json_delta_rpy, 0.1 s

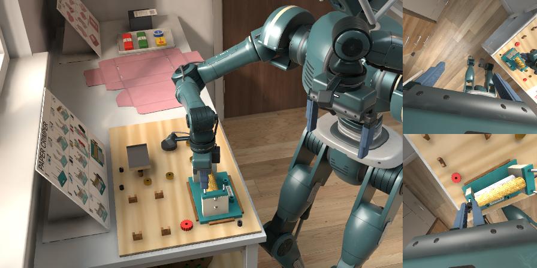R 435 -153 147, -1 1 -100, -70 -71 0, 13. L 405 217 478, 0 0 -100, 0 -100 0, 110. Base. Camera 1103 657 1065, -51 -63 -58, -75 66 -4

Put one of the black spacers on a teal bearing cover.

{"right": {"position": {"x": 0.0, "y": 0.0, "z": -2.4}, "grip": 0.05}}
